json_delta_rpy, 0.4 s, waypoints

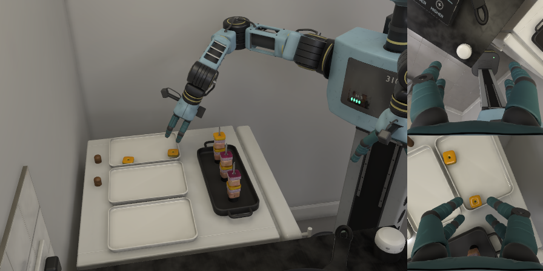R 430 -471 97, 19 -34 -92, -86 -50 0, 40, tips 19 -28 131, 19 28 131, -19 28 131, -19 -28 131. L 398 163 284, 0 0 -100, 0 -100 0, 112, tips 19 66 131, 19 -66 131, -19 -66 131, -19 66 131. Base. Camera 1164 384 837, -59 -59 -56, -70 71 -1

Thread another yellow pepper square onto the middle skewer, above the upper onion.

{"right": {"position": {"x": 15.6, "y": -25.6, "z": -61.1}, "rotation": {"roll": -0.6, "pitch": -0.7, "yaw": 14.9}, "index": {"index_x": 0.0, "index_y": -0.2, "index_z": -0.1}, "middle": {"middle_x": 0.0, "middle_y": 0.0, "middle_z": 0.1}, "ring": {"ring_x": 0.0, "ring_y": -0.4, "ring_z": 0.0}}, "left": {"position": {"x": 0.3, "y": -0.4, "z": -0.2}}, "base": {"forward": 0.1, "left": 0.0, "turn_left": 0.0}}
